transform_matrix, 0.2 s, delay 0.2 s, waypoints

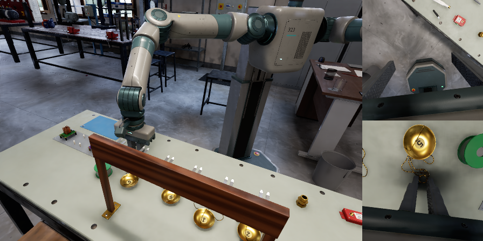R 339 -812 12, 0 0 -100, -65 -76 0, 19. L 668 -40 336, 0 0 -100, 0 -100 0, 128. Camera 885 -853 522, -80 30 -52, 32 95 4
right matrix: 0.758 -0.653 -0.003 0.339 -0.653 -0.758 0.000 -0.812 -0.002 0.002 -1.000 0.012; gripper: 0.019
left matrix: 1.000 0.001 -0.001 0.668 0.001 -1.000 0.002 -0.040 -0.001 -0.002 -1.000 0.336; gripper: 0.128

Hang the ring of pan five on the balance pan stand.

right matrix: 0.760 -0.650 -0.004 0.339 -0.650 -0.760 -0.002 -0.812 -0.002 0.004 -1.000 0.017; gripper: 0.011
left matrix: 1.000 0.001 0.000 0.668 0.001 -1.000 0.001 -0.040 0.000 -0.001 -1.000 0.336
